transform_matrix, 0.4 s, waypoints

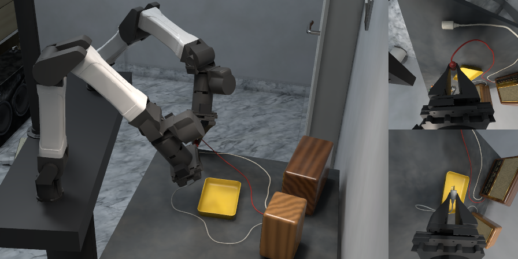R 436 -201 95, 50 25 -83, 86 0 52, 13. L 421 -51 82, -4 -45 -89, 97 19 -14, 14. Camera 466 -1418 958, -3 85 -52, 100 5 2
right matrix: -0.128 0.856 0.500 0.436 0.967 -0.004 0.254 -0.201 0.220 0.516 -0.828 0.095; gripper: 0.013
left matrix: -0.228 0.973 -0.041 0.421 0.875 0.186 -0.446 -0.051 -0.426 -0.137 -0.894 0.082; gripper: 0.014

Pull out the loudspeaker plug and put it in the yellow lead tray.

right matrix: -0.100 0.857 0.505 0.447 0.975 -0.015 0.219 -0.207 0.196 0.515 -0.835 0.093; gripper: 0.003
left matrix: -0.136 0.990 0.021 0.462 0.833 0.126 -0.538 -0.049 -0.536 -0.056 -0.842 0.096; gripper: 0.004
